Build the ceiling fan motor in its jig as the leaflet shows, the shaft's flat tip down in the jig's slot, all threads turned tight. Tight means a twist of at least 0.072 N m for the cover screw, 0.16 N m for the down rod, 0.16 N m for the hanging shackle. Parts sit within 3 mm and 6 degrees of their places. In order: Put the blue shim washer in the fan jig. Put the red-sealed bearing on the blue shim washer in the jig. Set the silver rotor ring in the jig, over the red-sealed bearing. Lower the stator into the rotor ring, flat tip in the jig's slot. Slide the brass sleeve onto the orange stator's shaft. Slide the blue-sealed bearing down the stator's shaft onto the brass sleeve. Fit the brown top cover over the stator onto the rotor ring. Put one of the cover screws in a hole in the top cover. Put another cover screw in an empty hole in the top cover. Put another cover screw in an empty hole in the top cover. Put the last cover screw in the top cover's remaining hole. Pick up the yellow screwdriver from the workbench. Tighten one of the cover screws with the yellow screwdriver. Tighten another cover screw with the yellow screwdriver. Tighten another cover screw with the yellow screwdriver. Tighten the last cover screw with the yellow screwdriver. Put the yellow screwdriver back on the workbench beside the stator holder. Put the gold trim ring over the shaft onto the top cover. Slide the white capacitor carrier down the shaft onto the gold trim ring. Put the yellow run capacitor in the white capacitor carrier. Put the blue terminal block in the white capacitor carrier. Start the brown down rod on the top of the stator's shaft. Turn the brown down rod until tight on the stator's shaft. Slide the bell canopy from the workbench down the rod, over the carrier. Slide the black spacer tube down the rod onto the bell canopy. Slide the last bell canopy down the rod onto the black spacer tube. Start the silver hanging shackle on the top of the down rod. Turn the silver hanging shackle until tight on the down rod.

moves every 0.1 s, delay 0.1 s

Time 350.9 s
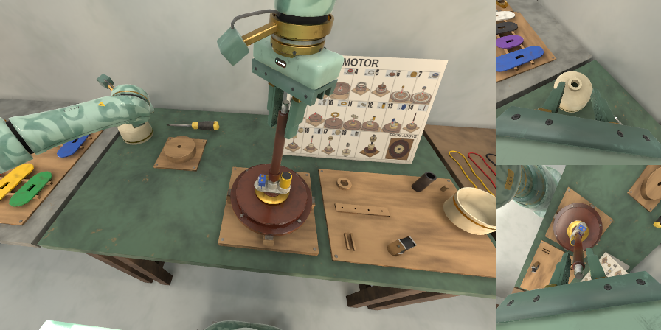C551 R513558317499600499429500570030e581507291 L401601386448559562577500564049e390556293 E506550

R500501500500445500500
R500501499500445499500
R500501499500446499500
R500500499500462500500
R500500500500483500500
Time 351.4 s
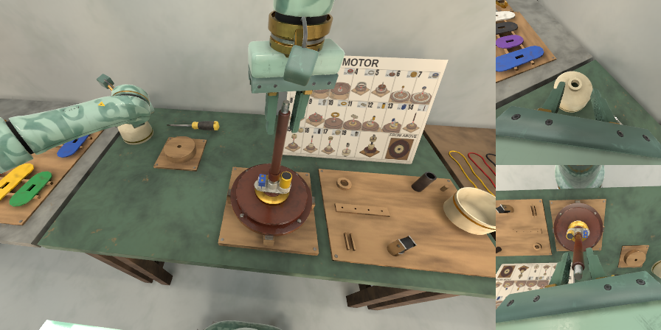C551 R513558317500600499402500481030e580504290 L401601386448559562577500564049e390556293 E506550

hold
R500501499500500500470
hold
R500501499
hold
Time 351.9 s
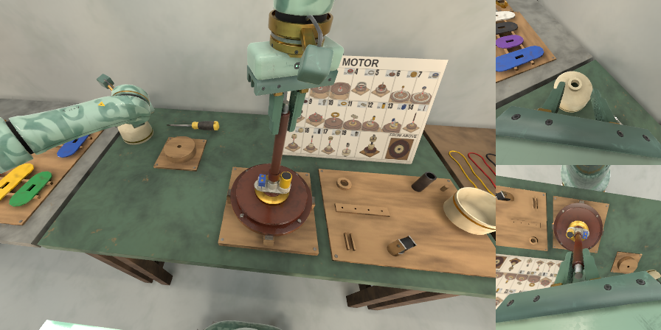C551 R513558317500600499403499474018e580504290 L401601386448559562577500564049e390556293 E506550

R500501499500502500500
R500501499500518500500
R500501499500539500500
R500501499500552501500e501506503
R500501499500556501500
R500501500500556501500
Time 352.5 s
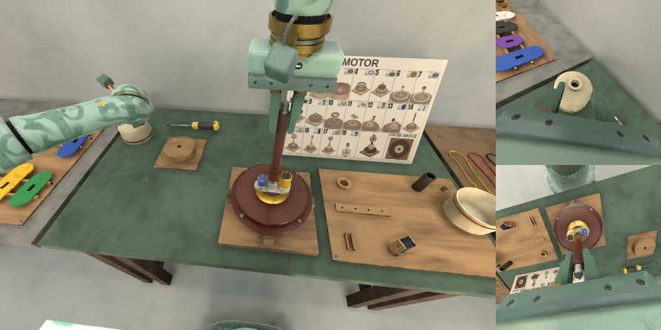C551 R513558317500600499402500520018e581505290 L401601386448559562577500564049e390556293 E506550

R500501500500556501500
R500501499500556501500
R500501499501556501500
R500501499501555501500
R500501499500556501500
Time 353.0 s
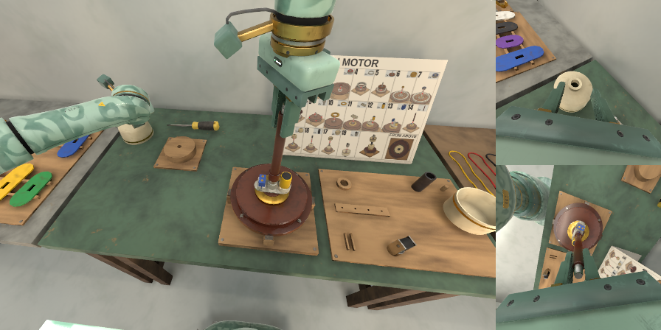C551 R513558317499600500465500594018e581508291 L401601386448559562577500564049e390556293 E506550

R500501499500556501500e502508503
R500501499500556501500
R500501499500556501500
R500501499500556501500
R500501499500556501500
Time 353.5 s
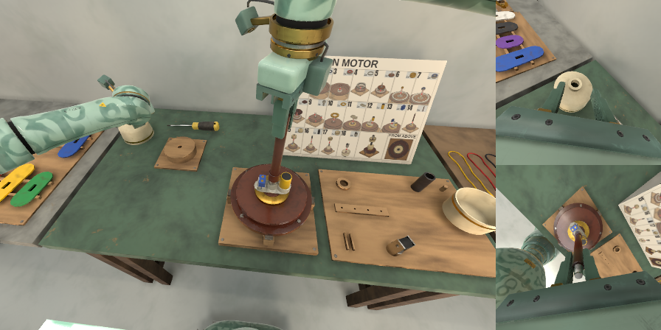C551 R513559317499600501560500580018e582512293 L401601387448559562577500564049e390557293 E506550

R500501499500555500500
R499501499500555500500
R499501499500556500500
R500501499500556501500
R500502499500556501500e498510504
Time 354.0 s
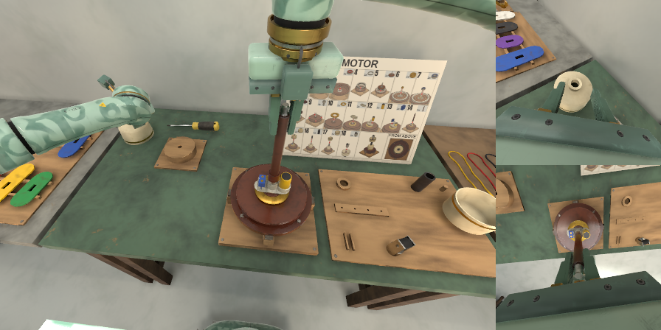C551 R513559317501600501598499483018e581515295 L401601386448559562577500564049e390557293 E506550

R500502499500556500500
R499502500500556500500
R500502499500556500500
R500502499500555500500e497512504
R500501499500539501500
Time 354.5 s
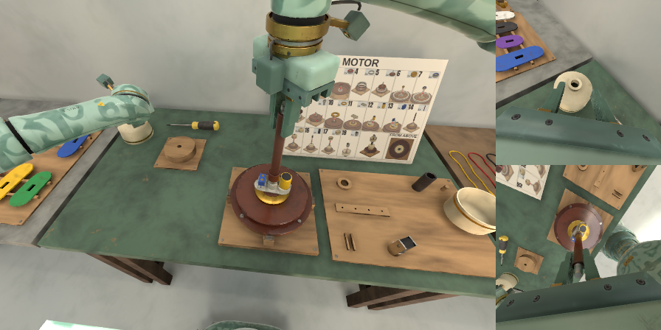C551 R513558316501600500548499412018e580519296 L401601386449559562577500564049e390556293 E506550

R500501499500518500500
R501501499
hold
R501501499500500500500
R501501499500495500500
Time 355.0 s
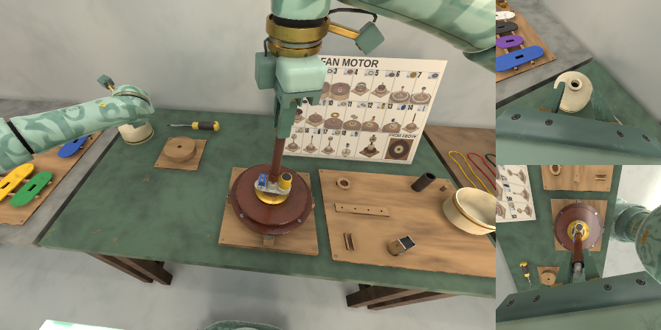C551 R513559317501600500516500401018e580522297 L401601386448559562577500564049e390557293 E506550

R500501499500489500500
R500501499500489500500
hold
hold
hold
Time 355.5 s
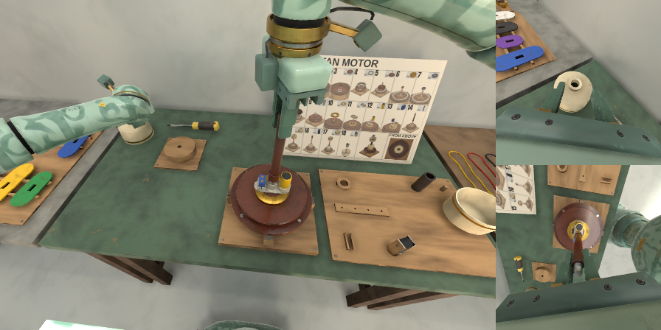C551 R513559317501600500527500404018e580521296 L401601386448559562577500564049e390557293 E506550

hold
hold
R501502499
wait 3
R500502499500500499518
hold
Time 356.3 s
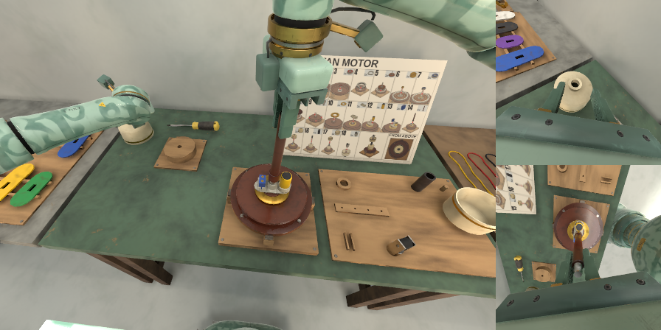C551 R513559317501600500527500404037e580521296 L401601386448559562577500564049e390557293 E506550

hold
hold
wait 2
R500487499 L492509505
R501472499 L485517510
R503459499500500499500 L483520514
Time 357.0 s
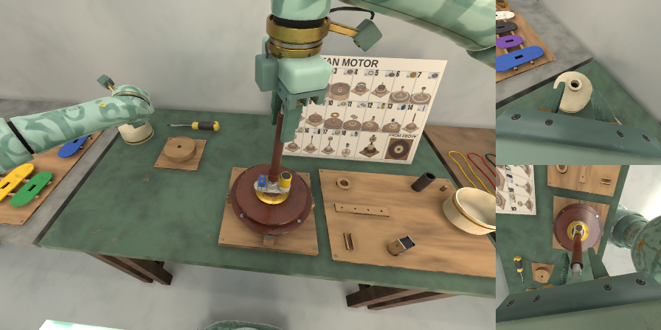C551 R513555316501600500527500404036e579517296 L399603388448559562577500564049e391558293 E506550

R509458500501499497500 L485517514
R525480502502498494500 L491510509
R541509504502498492503 L497504503500500500460
R549526505502498491500 L500501500500500500460
R550530505503498491500 L501500500500500500460
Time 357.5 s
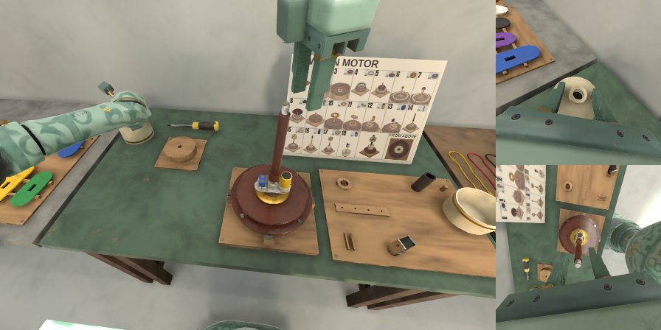C551 R523545318509600502529500404039e584508291 L394609393448559562577500564049e394559295 E506550

R548531504503498490500 L500500500501500500490
R547530504503498490500 L499500499501500500490
R548530505503498490500 L500501499500500500490
R548530505504498491503
R548530505504498491500 L500500500
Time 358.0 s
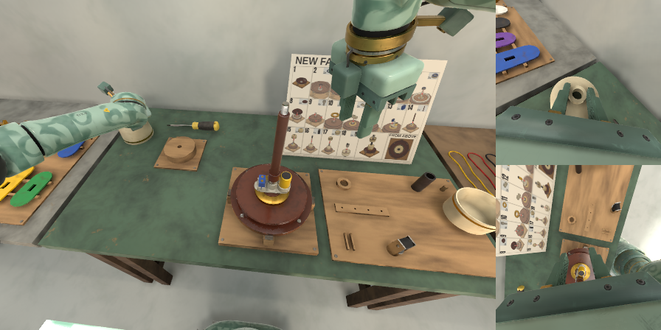C551 R548561321525597508533499406039e600513285 L394609392449559562577500564031e393559295 E506550

R547530505503498491500
R547530504503498490500
R547530504503499490500
R548530505504498491500
R548530505504498491500
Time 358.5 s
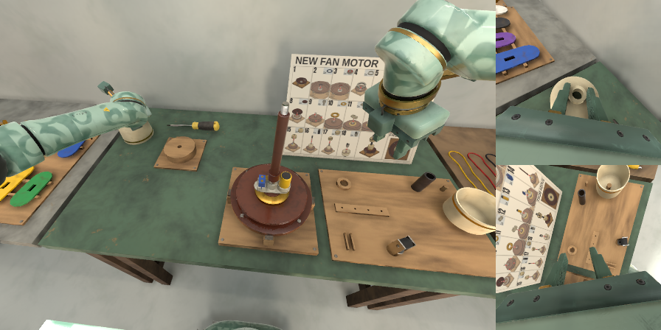C551 R573576323540591515536499407042e612519277 L394609393449559562577500564031e393559295 E506550

R547529505504498491500
R547529505504498491500
R547529505504498491500
R547530505504498490500
R547529506505498490500
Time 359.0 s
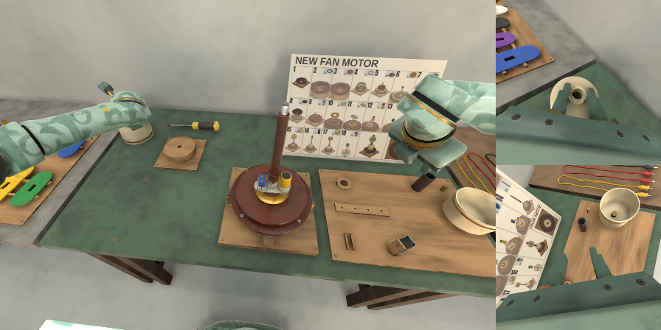C551 R600593326553581523540500408042e623529267 L394609393449559562577500564031e393559295 E506550

R544527505504498491500
R528517503503499495500e505506493
R511507501
hold
hold
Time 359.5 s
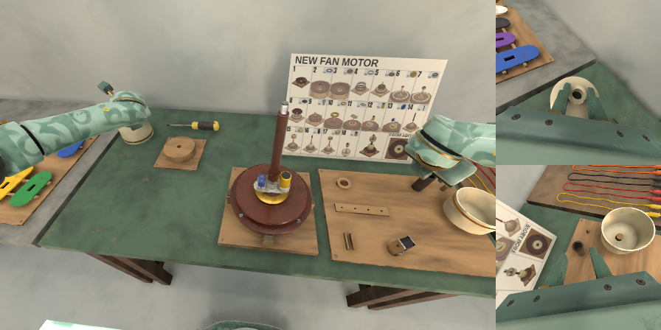C551 R614602328561575528542500409042e626532263 L394608392449559562577500564031e393559295 E506550

hold
hold
R499500500
R499500501 L501501499
hold
hold
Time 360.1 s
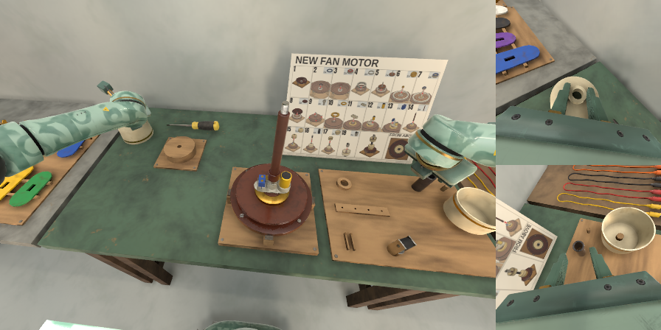C551 R614601328561574528542500409042e626532264 L394608392449559562577500564031e393559295 E506550

hold
L502485499500501500500
L506469497500503500500
L517461490500506500500
L528463482500508500500
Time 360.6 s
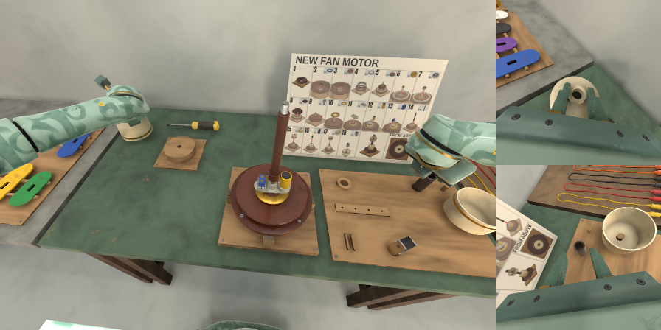C551 R614601328561575528542500409042e626532264 L395602392450559563578500562031e391557294 E506550

L535465478500509500500e488484493
L537468477500508500500
L538469476500508500500
L538470475500509500500
L538468476500509500500
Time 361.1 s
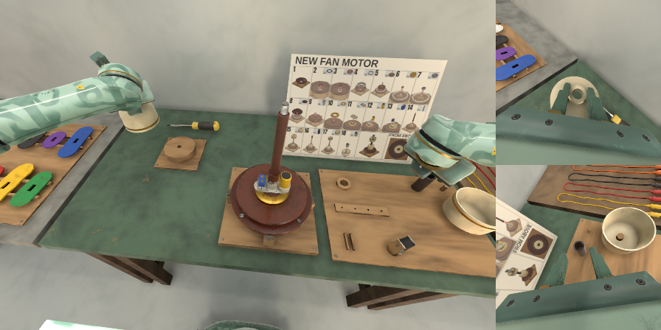C551 R614602329561574528542500409042e626532264 L413584382460559570587500550031e386550291 E506550

L538469476500508500500
L539469476500508500500
L539469475500509500500
L539469475499509500500
L539469475499509500500
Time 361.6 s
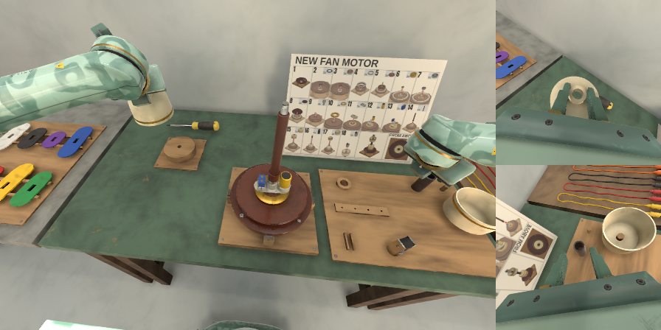C551 R614602329561574528542500409042e626532264 L432568369471558576593500536031e386545292 E506550

L540468476500509500500e514478512
L540469475500509500500
L539469475500508500500
L539469475500508500500
L539469475500509500500
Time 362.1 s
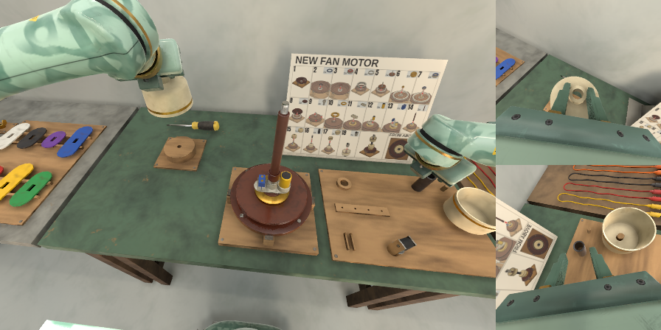C551 R614601328561574528542500409042e626532264 L453551357483559579598500521031e393534298 E506550

L539469475500509500500
L538469475500509500500
L538469475499509500500
L539469475499509500500
L540471474500508499500
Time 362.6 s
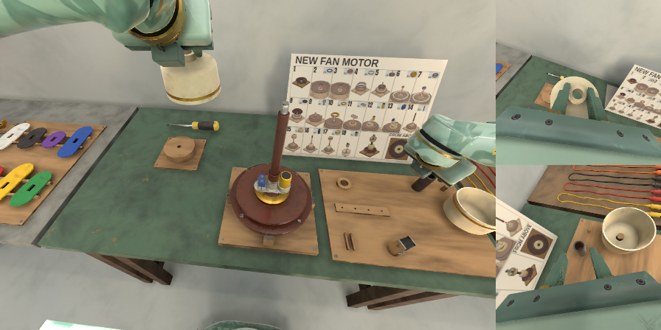C551 R614601328561574528542500409042e626532264 L473534344496559581600500505031e405518302 E506550

L541475473500508499500
L542479472500509500500
L544485471500509500500
L545492470500509500500e537483500
L546499469500509500500e538487500
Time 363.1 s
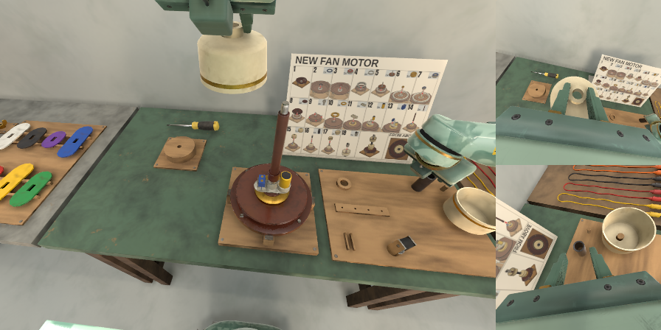C551 R614601328561574528542500409042e626532264 L495521330508559580599500490031e422503301 E506550

L546503469500509500500e539490499
L546506469500509499500e542494498
L546506469500509499500
L546506469500509500500
L544506470500509500500
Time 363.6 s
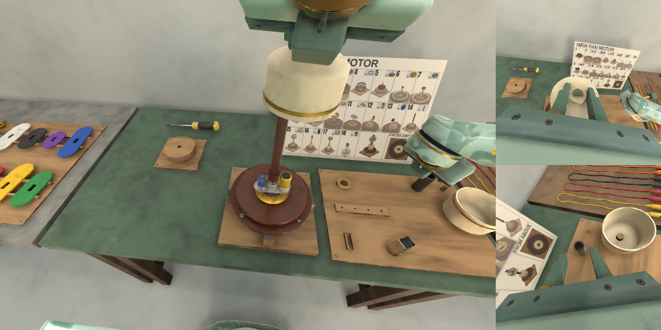C551 R614602329561574528542500409042e626532264 L522523313522559578596500473031e447498300 E506550

L531505479500506499500
L515503490501503499500
L504501497
L500501499500501500500
hold
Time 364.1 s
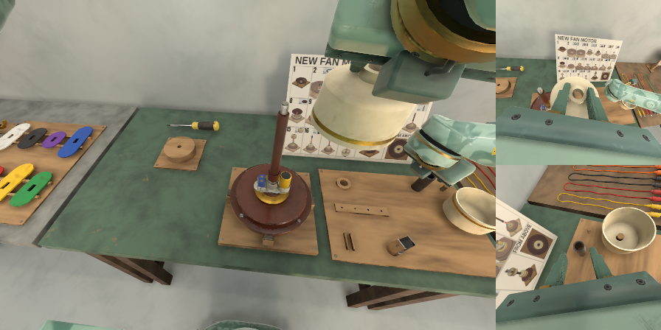C551 R614602329561574528542500409042e626532264 L533524306528558576594500466031e455497298 E506550

hold
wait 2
L499500499
L498500499
hold
hold
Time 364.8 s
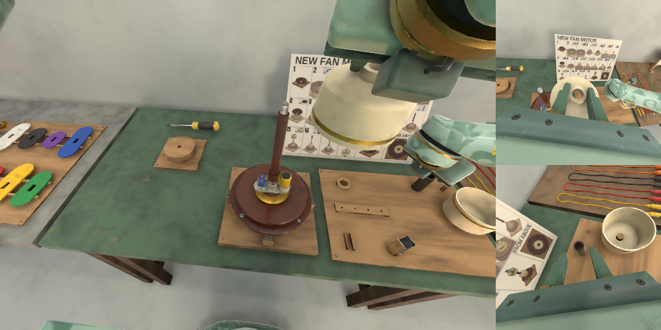C551 R614602329560575528542500409042e626532264 L533524306528559576594500465031e455497298 E506550

hold
L485501511
L470501522e468515515
L461501528e460519516
L463502527e462520513
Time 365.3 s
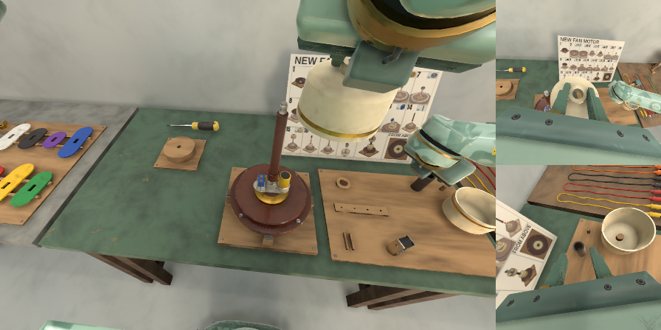C551 R614602329560575528542500409042e626533264 L525524312528559576594500465031e444503303 E506550

L471510520
L479520514
L489530507
L496536503
L500535500499500500500
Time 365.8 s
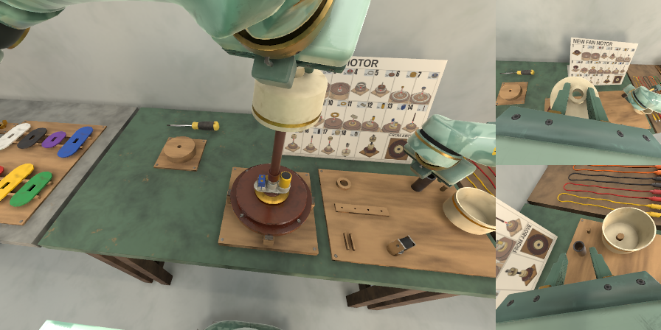C551 R614602329560575528542500409042e626532264 L514531320528559576594500465031e434512307 E506550

L500531498e501519506
L500525498e502517505
L500519499
L500511500
hold
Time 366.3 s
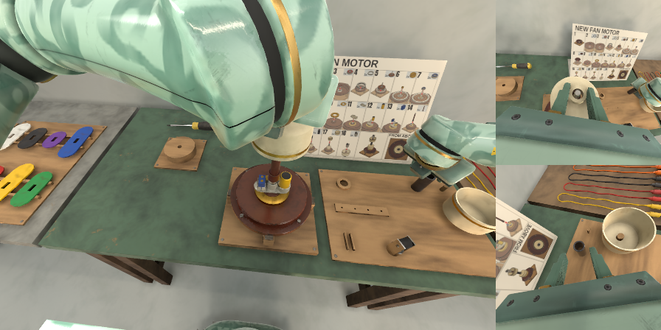C551 R614602329561574528542500409042e626532264 L514546320528559576594500465031e434521310 E506550

hold
hold
hold
L500517499
L500533499
L499541499
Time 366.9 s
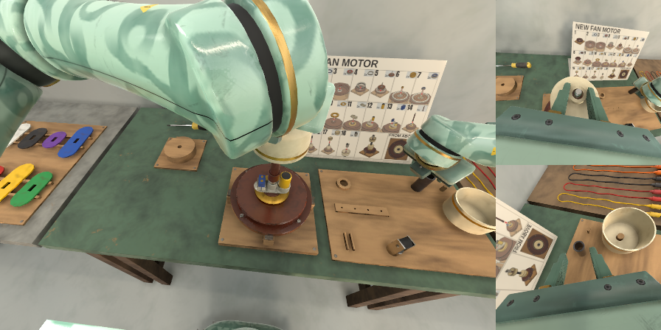C551 R614602329561575528542500409042e626533264 L514549320528559576594500465031e434523311 E506550

L499540499e501531504
L500540499
L500541499
L500540499
L500538498500500499500
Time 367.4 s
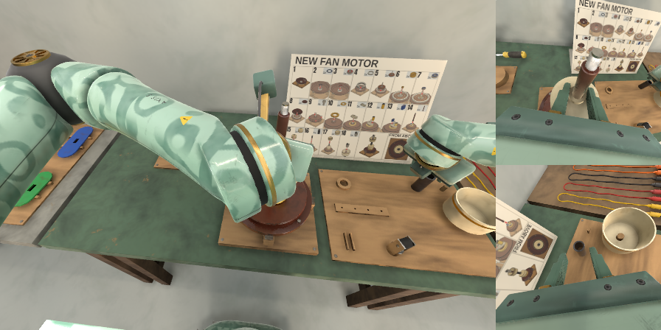C551 R614602329560575528542500409042e626532264 L513572320528559576594500466031e435542312 E506550

L500532498
L500524499
L500513499
hold
hold
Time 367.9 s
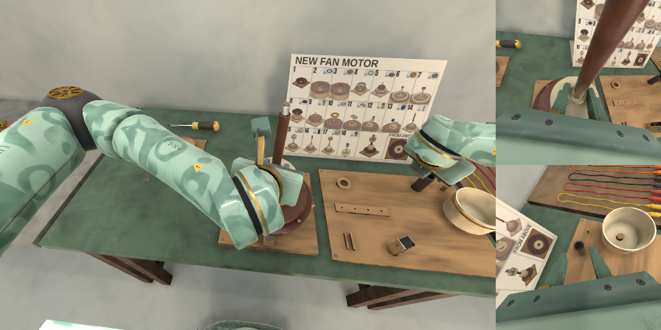C551 R614602329561575528542500409042e626532264 L514584320528558576594500466031e435549312 E506550

hold
L500503499499500500519
hold
hold
hold
hold
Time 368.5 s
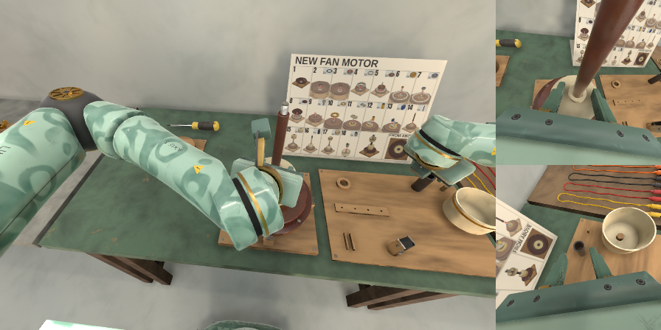C551 R614602329561575528542500409042e626532264 L514584320528559576594500466050e435550312 E506550

hold
R505511501 L495491490
R510521503 L490481479
R514525505 L488470472497500502500
R515522506 L488463472493500504503
R516520507 L490455482490500505500
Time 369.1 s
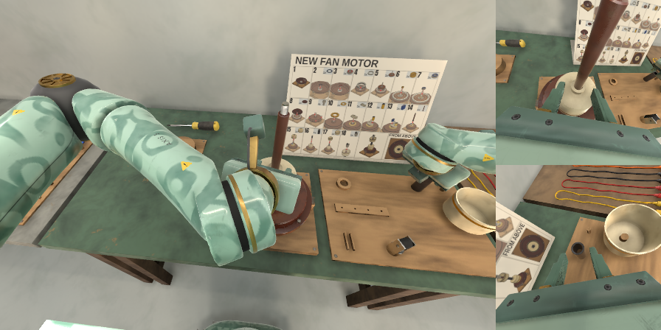C551 R618608330561575528542500409042e626536264 L510577313528560575594500466050e436542312 E506550

R515518506 L490453494488500505503e486456495
R509511504 L480461509487500505500e469478494
R503505502500499500460 L468473521487500505500e456499494
R499501500500500500460 L458488527487500504500e448514492
R499500499500500500469 L454498528488499504503e450518489
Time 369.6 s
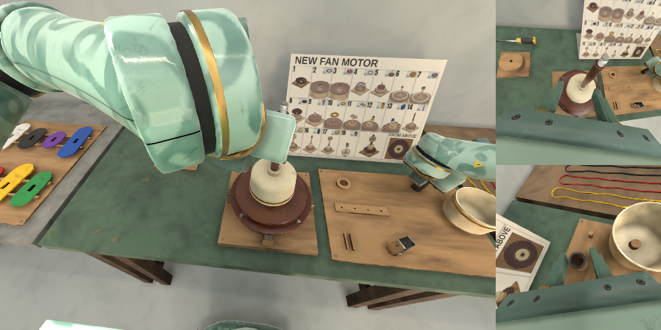C551 R624615333560575528542500409031e626540264 L501556312522577560594500465054e425527310 E506550

L452502526488499505500e453516486
L450502522488500505500e456513483
L446503514488500505500e458510480
R499501500 L444505506488500505503e459504476
L446511497488500506500e460503474
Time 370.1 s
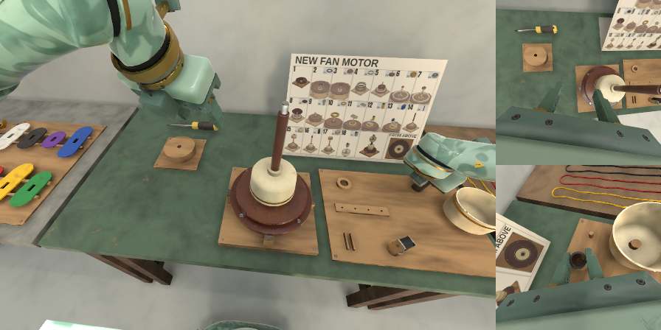C551 R624615332560575528542500409027e626540264 L472556324515591539594499465060e396536299 E506550

L448520492488500506500
L455532489487499505500
L462541488487499505500
L470548489488500505500
L476551491488500506500
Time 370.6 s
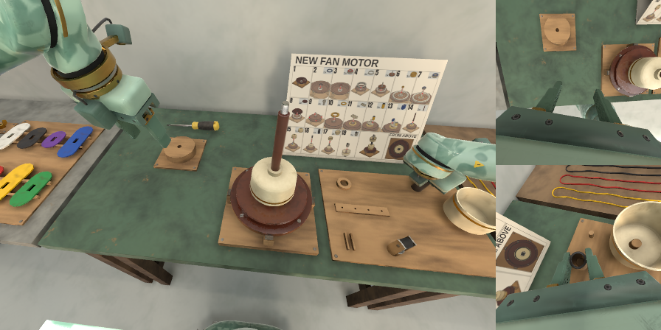C551 R624615332560575528542500409027e626540264 L450568320508598520594499466060e382541288 E506550

L479553493487500505500
L480549494488500505500
L487532496493500503500
L495512498
hold
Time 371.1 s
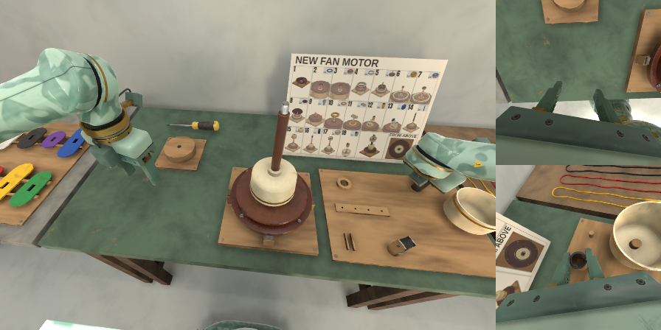C551 R624615332560575528542500409027e626540264 L440592317500600500594500465060e378552282 E506550

hold
hold
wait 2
L501501500
hold
hold
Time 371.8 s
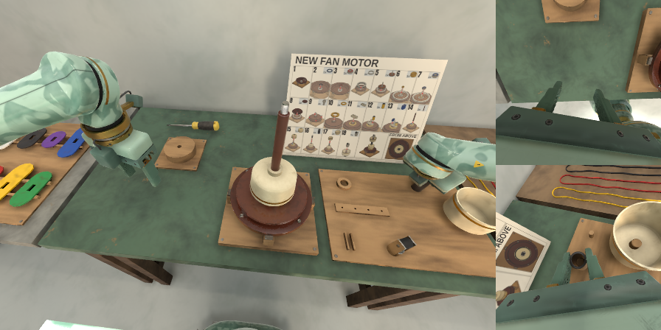C551 R624615332560575528542500409027e626540264 L440592317500600500594500465060e378552282 E506550

hold
R500487499e501489498
R498472499
R489459498500499500500
R479456497500498500500
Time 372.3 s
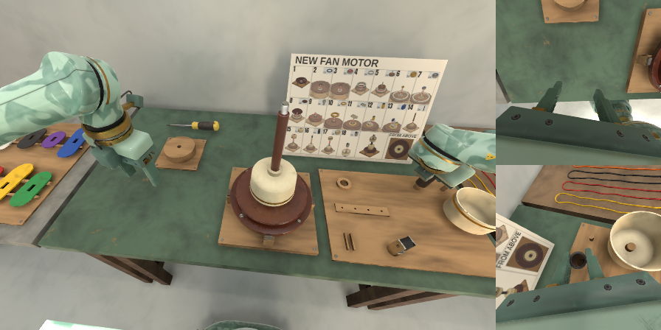C551 R623607332560575528542500409027e626536263 L440592317500600500594500465060e378552282 E506550

R469458496500498499500
R461462496500497499500
R458464496
R457464495499498500500
R457464495499497500500
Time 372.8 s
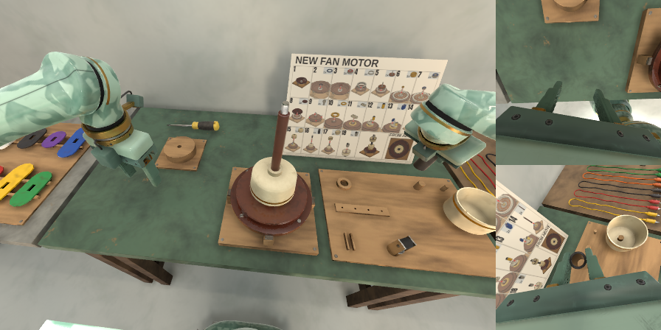C551 R605586331559574531546500411027e624525265 L440592317500600500594500465060e378552282 E506550

R457464495500497500500
R457464496500498501500
R457464495500498501500
R458464495500497500500
R458464495500497500500
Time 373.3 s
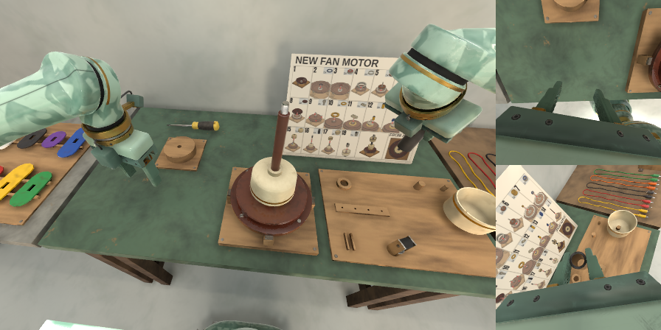C551 R581565328557574535551500414027e611510274 L440592317500600500594500465060e378552282 E506550

R458464495500497500500
R457464495
R457465495500497500500
R458465496500497500500
R458464496500497500500
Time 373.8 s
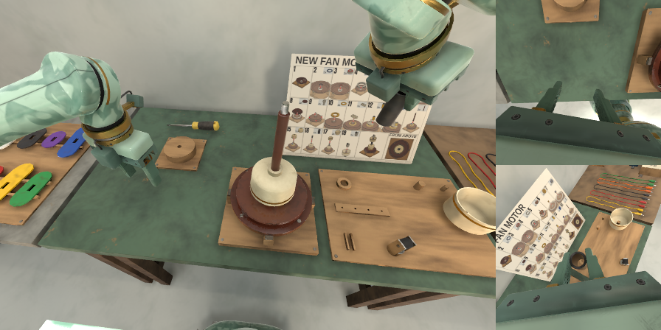C551 R561548326556574537555500417027e598498277 L440592317500600500594500465060e378552282 E506550

R457465495500497500500
R455469494500497500500
R452475494500497500500
R449483494
R447490494500497500500
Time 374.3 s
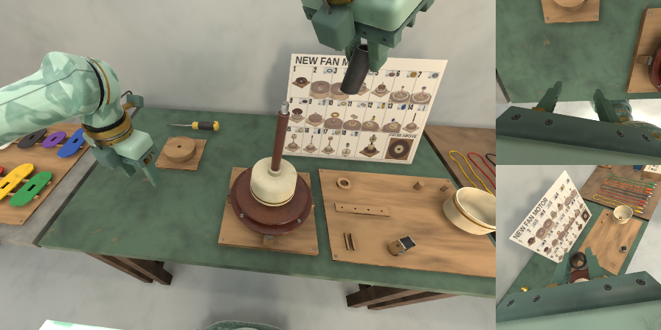C551 R537531323554574540559500419027e578486278 L440592317500600500594500465060e378552282 E506550

R445498494500497501500
R445504494500497501500
R445508494501497500500
R448509495501497500500
R464507496
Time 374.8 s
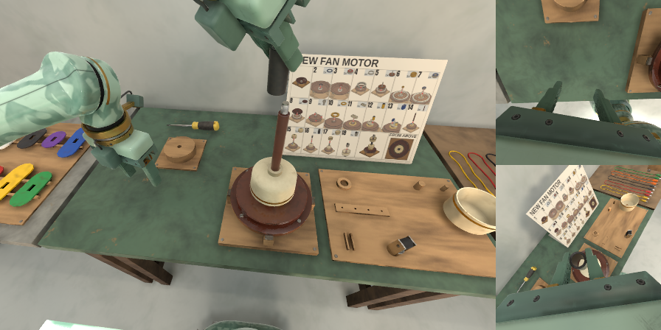C551 R509531320553574542563500422027e553485279 L440592317500600500594500465060e378552282 E506550

R483504498500498501500
R496502500500499501500 L501500500
hold
hold
hold
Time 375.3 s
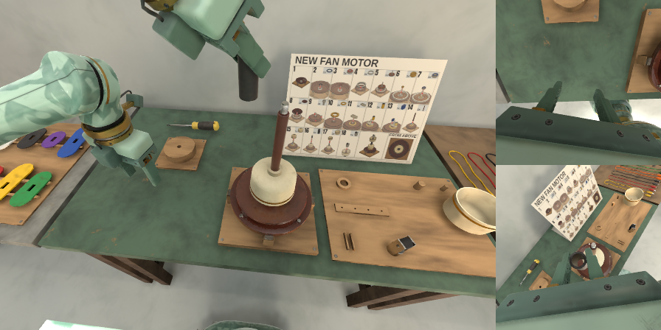C551 R501532319551574543564500423027e543487279 L440592317500600500594500465060e378552282 E506550

R515500499
R529500499
R535502499
R531506499499500500500
R519512499
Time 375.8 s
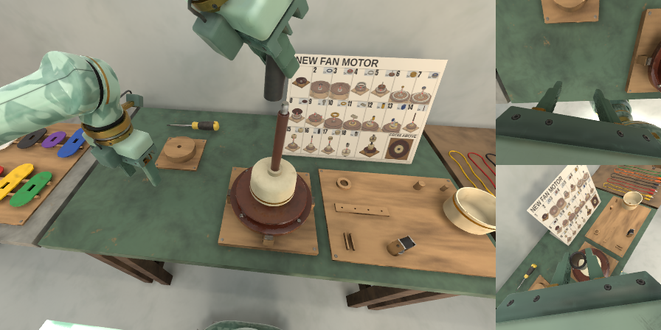C551 R512533319551575543564500423027e553486280 L440592317500600500594500465060e378552282 E506550

R507516499
R500512500
hold
R500501499
hold
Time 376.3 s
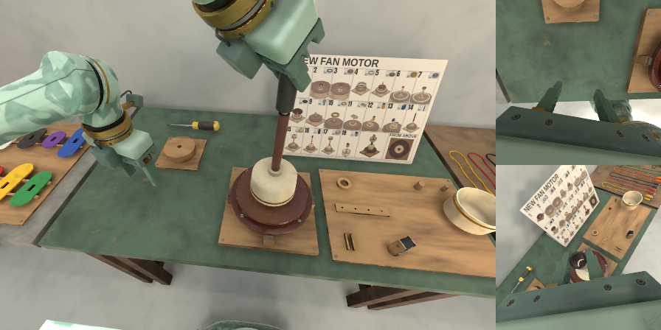C551 R515537319551575542564500423027e558488282 L440592317500600500594500465060e378552282 E506550

hold
R500503499
R500506498
R501509498
R501510499
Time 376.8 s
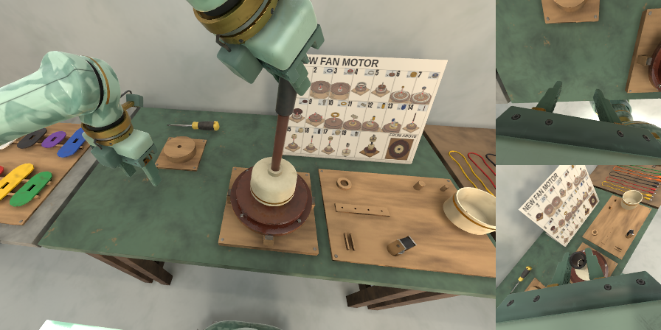C551 R515539319551575543564500423027e558488283 L440592317500600500594500465060e378552282 E506550

R500508500
hold
R500501499
hold
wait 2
R500515500
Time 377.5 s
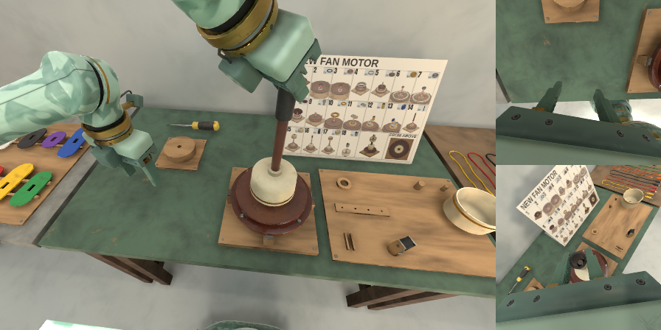C551 R516541319551575543564500423027e558490284 L440592317500600500594500465060e378552282 E506550

R500530500
R500539500
R500538500
R500537499
R500537499e496517510
